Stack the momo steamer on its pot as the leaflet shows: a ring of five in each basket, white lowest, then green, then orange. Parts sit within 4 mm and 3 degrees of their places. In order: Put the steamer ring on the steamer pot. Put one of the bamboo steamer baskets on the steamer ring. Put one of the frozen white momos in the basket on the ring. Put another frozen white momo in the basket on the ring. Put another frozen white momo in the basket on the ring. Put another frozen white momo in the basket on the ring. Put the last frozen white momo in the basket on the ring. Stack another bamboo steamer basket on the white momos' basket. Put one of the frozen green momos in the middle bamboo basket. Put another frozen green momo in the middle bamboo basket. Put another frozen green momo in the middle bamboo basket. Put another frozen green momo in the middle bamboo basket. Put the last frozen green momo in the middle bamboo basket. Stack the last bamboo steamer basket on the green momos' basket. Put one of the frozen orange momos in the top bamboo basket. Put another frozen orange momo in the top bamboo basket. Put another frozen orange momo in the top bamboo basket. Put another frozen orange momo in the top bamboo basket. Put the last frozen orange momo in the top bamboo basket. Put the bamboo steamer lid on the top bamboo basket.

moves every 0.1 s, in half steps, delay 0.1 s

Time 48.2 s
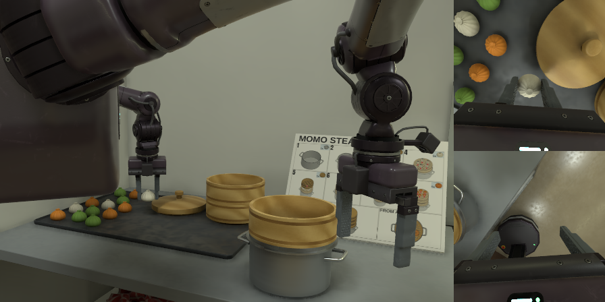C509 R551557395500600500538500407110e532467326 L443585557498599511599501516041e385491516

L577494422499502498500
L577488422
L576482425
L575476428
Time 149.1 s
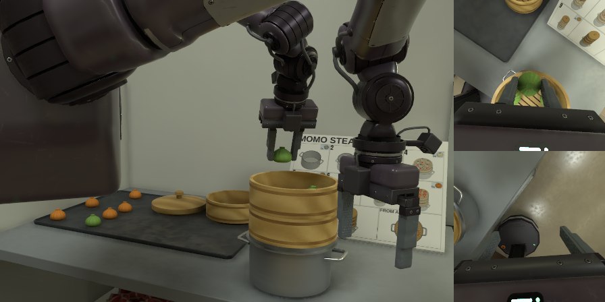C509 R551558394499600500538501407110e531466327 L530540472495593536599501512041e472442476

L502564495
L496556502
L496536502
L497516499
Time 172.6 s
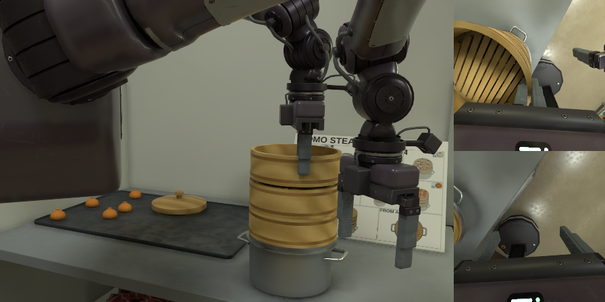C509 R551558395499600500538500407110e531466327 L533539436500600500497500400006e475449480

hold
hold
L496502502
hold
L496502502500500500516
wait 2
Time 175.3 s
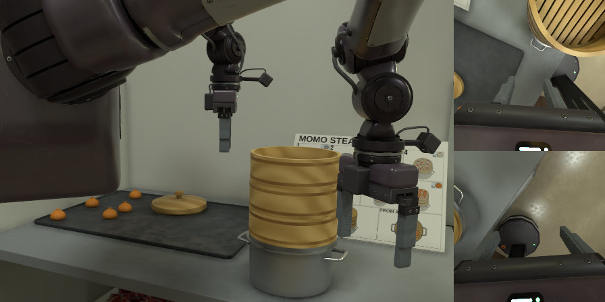C509 R551557395500600500538500407110e532466327 L495538481500600499494499400051e429451514

L451572554503502501500
L452574552
L454576551500502500500
L452576552e453574522
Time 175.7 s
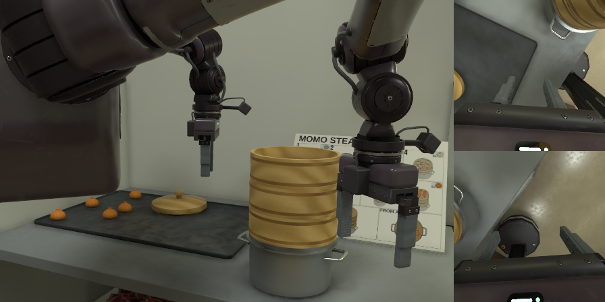C509 R551558395499600500538500407110e532466327 L485554493500600499492499400051e419464521

L452574552e449584519
L454574551502502499500e447582511
L452572552e449570501
L451568554e447560498
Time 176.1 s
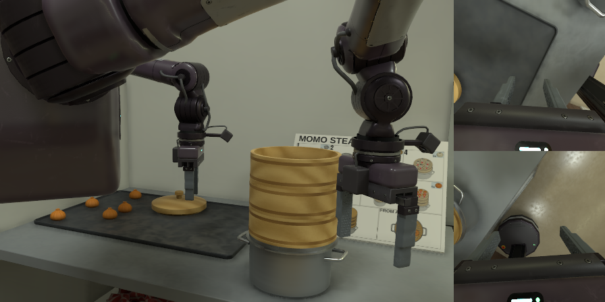C509 R551558395500600500538500407110e531466327 L474571505500600499491499400051e406483523

L447562559500502500500e444548488
L441554564e444538484
Re500500504 L438538568502502499500e445524481
L436528571
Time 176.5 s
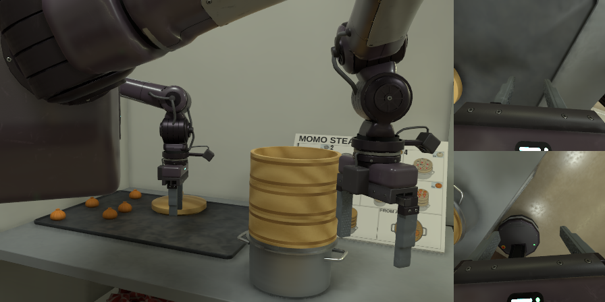C509 R551557395500600500538500407110e531466327 L463583519500600499490499401051e392492520

L428518580
L431506580502502499500
L432500578
L433500575
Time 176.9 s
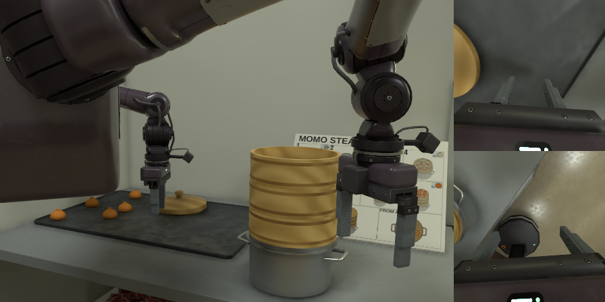C509 R551557395500600500538500407110e531466327 L447586538500600500489500401051e381494514

L433498575501502502500
L433498575
L434498577500502500500
L433498575
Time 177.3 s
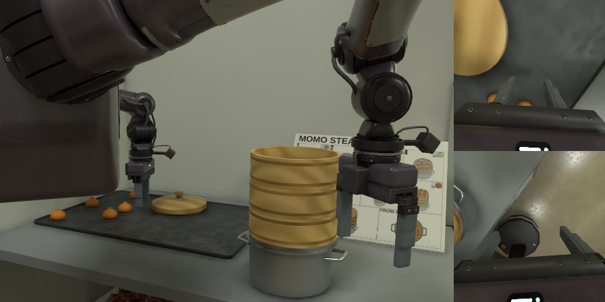C509 R551558395500600500538500407110e531466327 L432586556500600499487499401051e378493512

L434498572
L438500568
L451502554
L467504537
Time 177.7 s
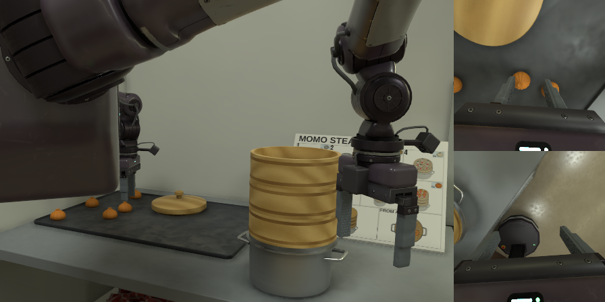C509 R551557395500600500538500407110e531466327 L419587571500600499487499401051e380492514

L484502517
hold
hold
hold
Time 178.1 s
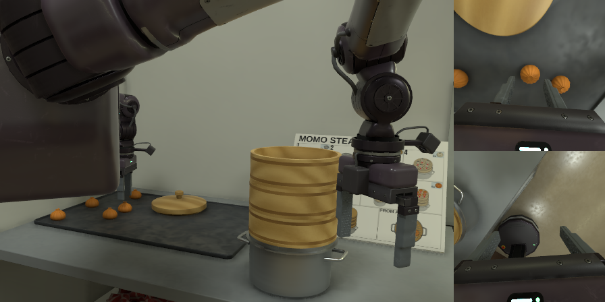C509 R551558395500600500538500407110e531466327 L417587573500600499487499401051e382492514

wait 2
L500498496
hold
L500498496
hold
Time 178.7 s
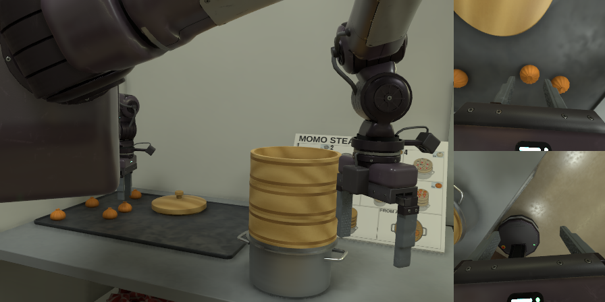C509 R551557395500600500538500407110e531466327 L418588573500600500487499401051e381492514

hold
L498514496
L499530498
L499536498
L499536498
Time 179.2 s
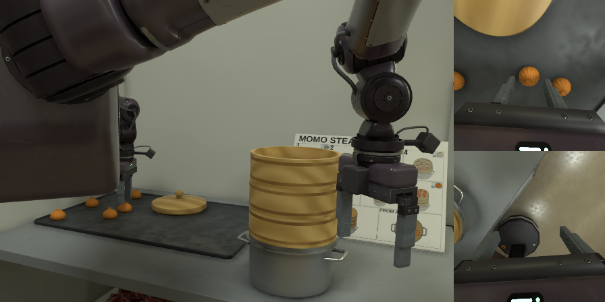C509 R551557395500600500538500407110e531466327 L418593573500600499487499401051e384491515

L500528496502502499500
L500518496
L498508496
hold
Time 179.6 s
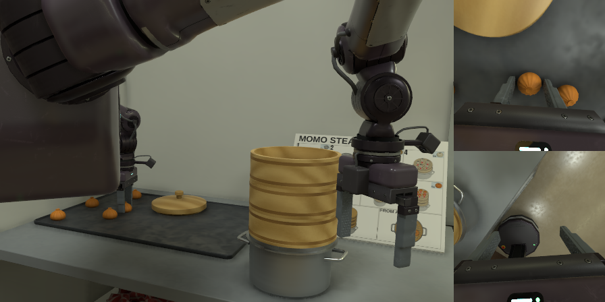C509 R551558395500600500538500407110e531466327 L418598573500600500487500401051e385491516

hold
L499496498500500500460
L499496498500500500460
L499498498500500500460
hold
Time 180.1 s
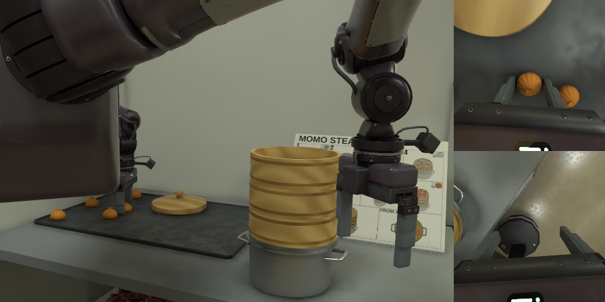C509 R551557395500600500538500407110e531466327 L418598573500600500487500401050e386491516

hold
L499496498500500500460
L499494498500500500490
L501476497502500499490
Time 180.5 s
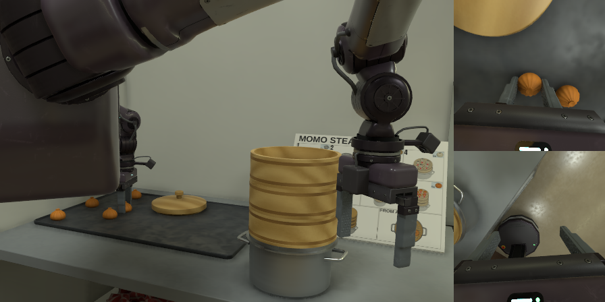C509 R551558395500600500538500407110e531466327 L418598573500600500486500401040e386491517

L502456495502500499490
L508446485
L521446471
L541462449
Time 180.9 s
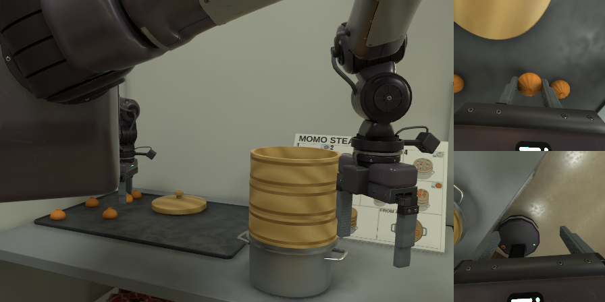C509 R551557395500600500538500407110e531466327 L420588570500600500486500401040e380491513

L560480433e493506495
L569492424e500508500
L572496420e507502505
L569498420498502501500e516500510
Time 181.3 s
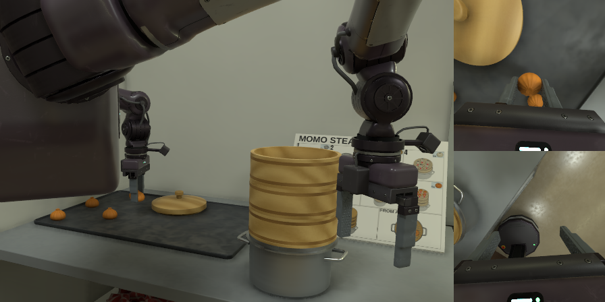C509 R551558395500600500538500407110e532466327 L435585554500600501486501401040e379492512

L569498420e523500515
L570498421
L567498421
L570494421499502498500
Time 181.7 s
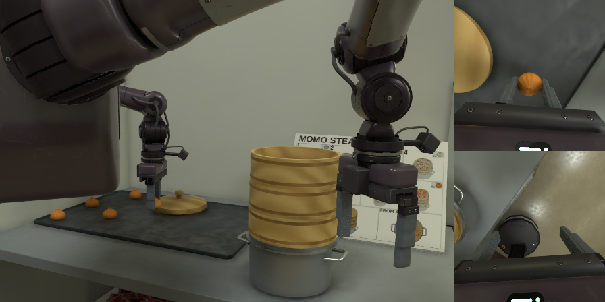C509 R551558395500600500538500407110e531466327 L450585537499600500486500401040e384491516

L570488421
L566478423500502500500
L565466426
L563454430
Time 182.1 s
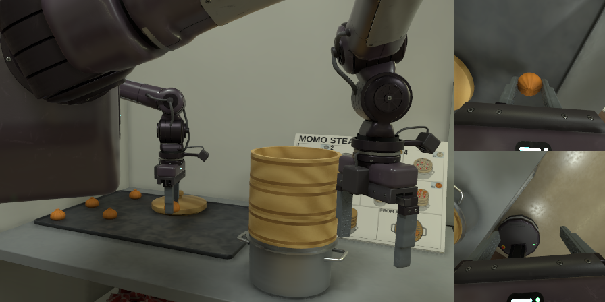C509 R551558395500600500538500407110e531466327 L467580518500600500484500401040e396490521

L557446437500502500500
L549442446
Re501500502 L542442454e553472511
L540440455e551450507
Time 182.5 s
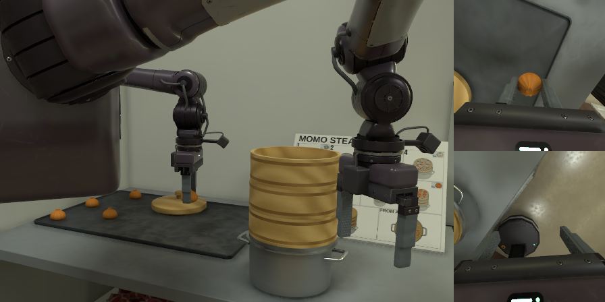C509 R551558395500600500538500407110e531466327 L477569508500600500483500401040e407487524

L542430456500502500500e562438502
L544422450e563432497
L549420446e567430490
L549422446e563428483
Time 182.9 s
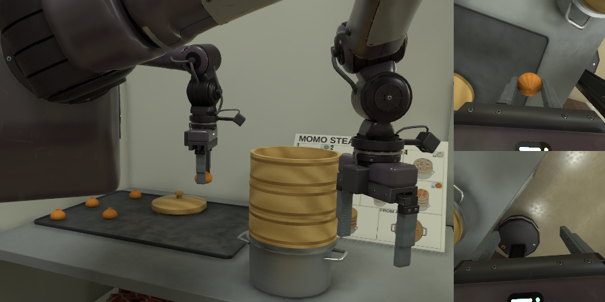C509 R551558395500600500538500407110e531466327 L487553498500600500483500402040e420473523

L549422446499502498500e558418473
L549422448e554410461
L549424446500502500500e554412452
L551428442e552416444
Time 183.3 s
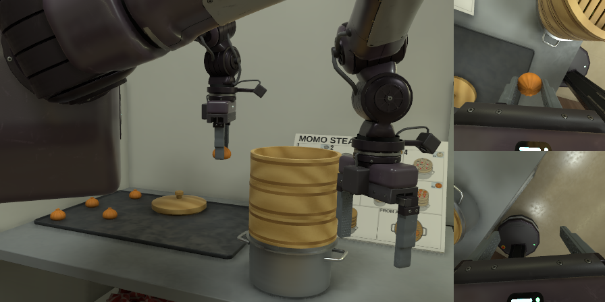C509 R551558395500600500538500407110e531466327 L498536486500600501481501402040e431454515

L554436439e556432442
L557446432498502501500e563452447
L561462426e570468448
L558484425499502498500e568474445
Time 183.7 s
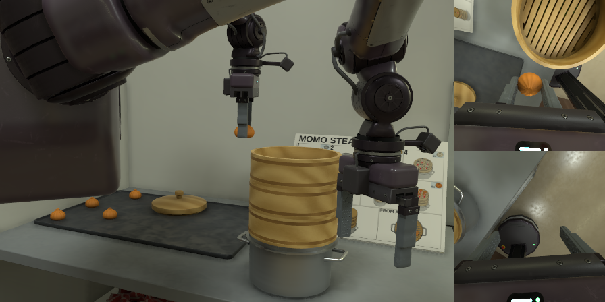C509 R551557395500600500538500407110e531466327 L511524471499600500481500402040e444442502

L550504431
L538524447
L519552472
L505564493
